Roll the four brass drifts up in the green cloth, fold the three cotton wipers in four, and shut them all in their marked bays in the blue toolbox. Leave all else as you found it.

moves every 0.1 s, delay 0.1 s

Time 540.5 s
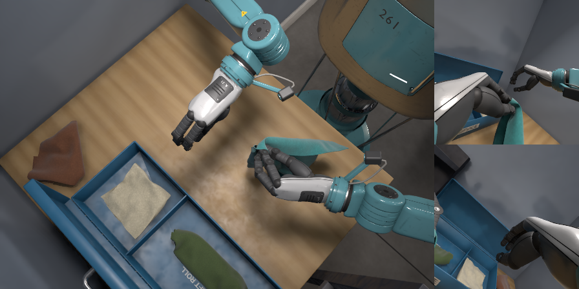C574 R491663298461584463440446442021t515529624i521565625m504565625e496651397 L526665293449537577586524545000t514461625i520450626m504451626e641649253

R499504501501500499500 L502486501489505499500
R498505501501500498500 L502485501489504500500
R498505502501500498500 L502485501488504501500
R497506502501500497500 L502486501488503500500
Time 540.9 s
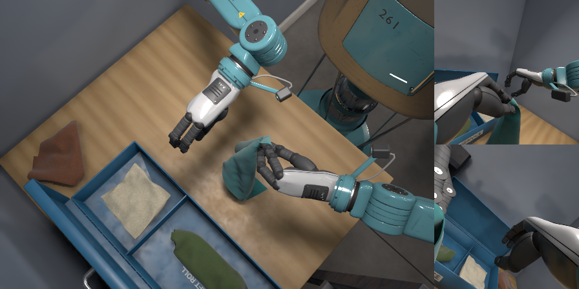C574 R491665299463585464438448441032t515523624i521570625m504570625e497652398 L527659294454550573589531535000t514461625i520450626m504451626e640640250

R497506503501499497500 L502485500488501500500e498467494
R496506504501499497500 L502484500489500501500e500474496
R497506504501500496500 L502485501490499501500
R496507504501500495500 L502485501489497501500
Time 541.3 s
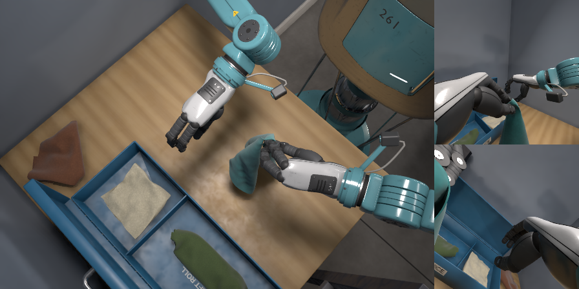C574 R489667300467588465436452440033t515523624i521570625m504571625e496651400 L528653293454561564588537529000t514461625i520450626m504451626e640629248

R496507504501499495500 L502483499489496501500
R496506504500499496500 L502482498488494502500
R496506505500500495500 L501481498488494502500
R496506505500500495500 L501479497488493502500
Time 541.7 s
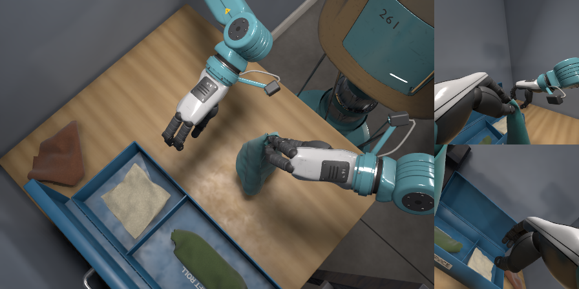C574 R488670302474590465433457439033t515523624i521570625m504571625e496651404 L528646292448570549585544529000t513461625i520450626m504451626e641632248

R496506504500500495500 L501479497488493502500
R496506504500499495500 L501479497488493502500
R496506504500499496500 L500480497488493502500
R496505504500500496500 L500481497489493502500
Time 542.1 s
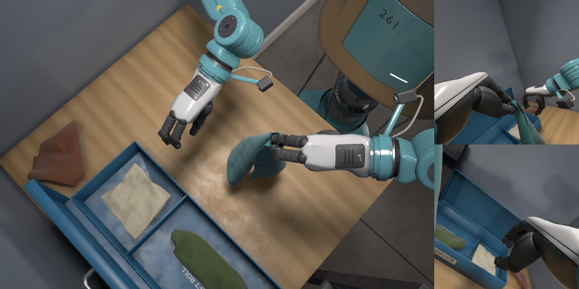C574 R487673304480592465431462438033t515523624i521570625m504571625e496651407 L528637290441575530581551529000t513461625i520450626m504451626e639629248

R497504504500500496500e498496505 L500483497491493501500
R498504503500500497500 L500485497492494501500e494487500
R498503502500500498500 L500487498493495501500
R498502502500500498500 L500491499495497501500
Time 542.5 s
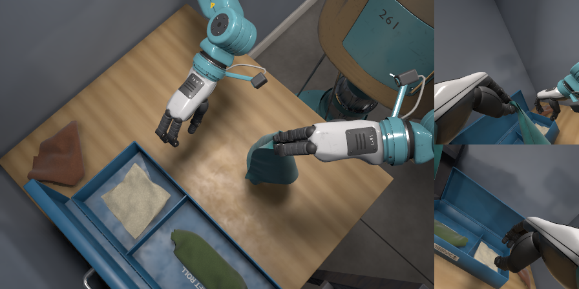C574 R486675305485592465429465438033t515523624i521570625m504571625e495650409 L528631288438577516577556530000t513461625i520450626m504451626e637624248

L500495499497498500500
L500497499
hold
hold
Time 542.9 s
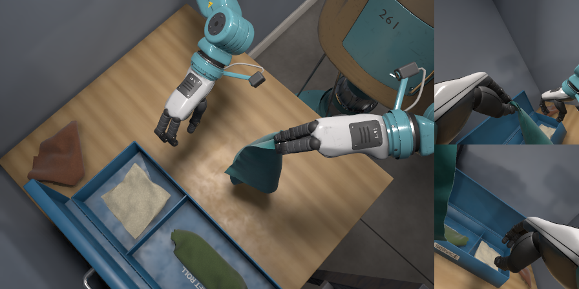C574 R485675306486593465429466438033t515523624i521570625m504571625e495650409 L528629288438577512577557529000t513461625i520450626m504451626e636623249

hold
hold
hold
hold
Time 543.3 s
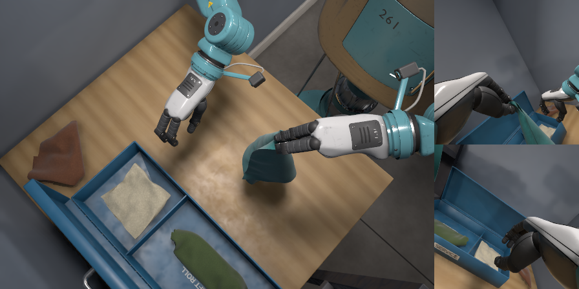C574 R485675306486593465429466438033t515523624i521570625m504571625e495650409 L528629288438577513577557529000t513461625i520450626m504451626e636623249

hold
hold
hold
hold
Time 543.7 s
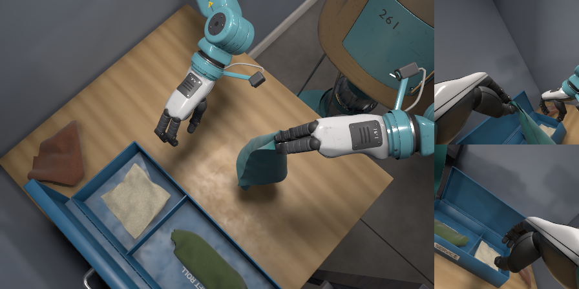C574 R485675305486593465429466438033t515523624i521570625m504571625e495650409 L528630288438577513577557530000t513461625i520450626m504451626e636623249

hold
hold
hold
hold
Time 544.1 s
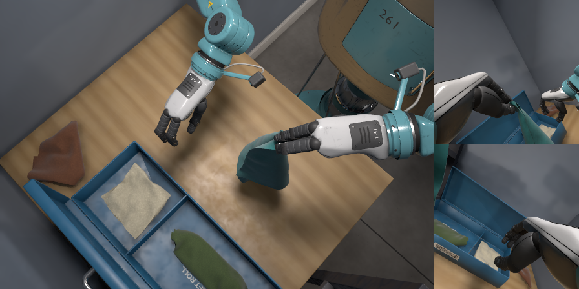C574 R485675305486593465429466438033t515523624i521570625m504571625e495650409 L528630288438577513577557530000t513461625i520450626m504451626e636623249

hold
hold
hold
hold
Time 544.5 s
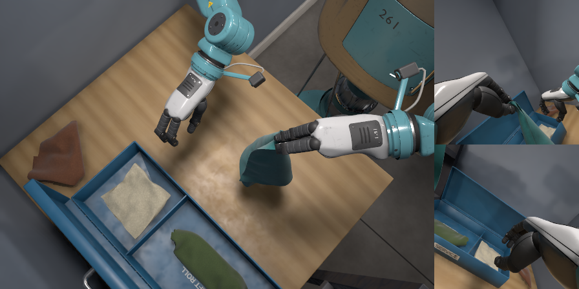C574 R485675305486593465429466438033t515523624i521570625m504571625e495650409 L528630288438577513577557530000t513461625i520450626m504451626e636623249

hold
hold
hold
hold
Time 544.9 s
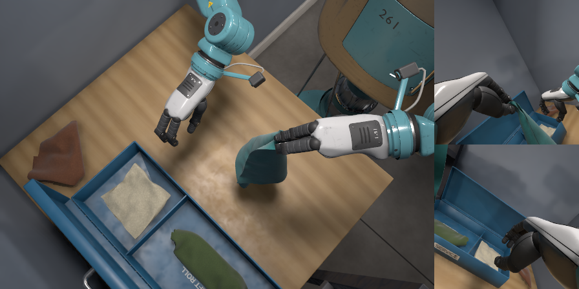C574 R485675305486593465429466438033t515523624i521570625m504571625e495650409 L528630288438577513577557530000t513461625i520450626m504451626e636623249

hold
hold
hold
hold
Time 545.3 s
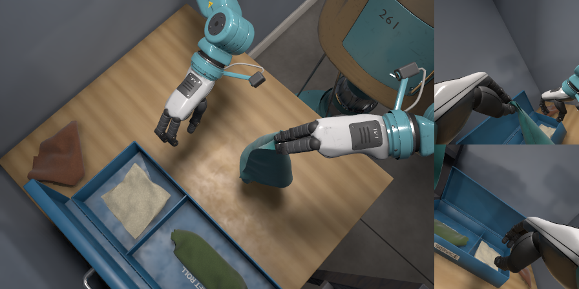C574 R485675305486593465429466438033t515523624i521570625m504571625e495650409 L528630288438577513577557530000t513461625i520450626m504451626e636623249

hold
hold
hold
hold
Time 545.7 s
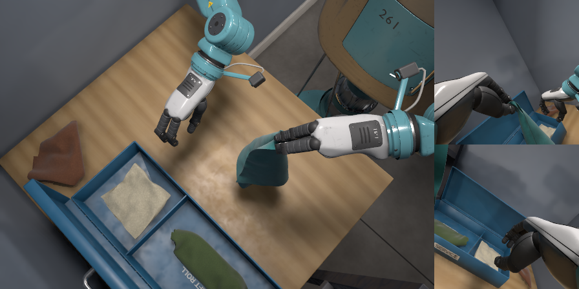C574 R485675305486593465429466438033t515523624i521570625m504571625e495650409 L528630288438577513577557529000t513461625i520450626m504451626e636623249

hold
hold
hold
hold
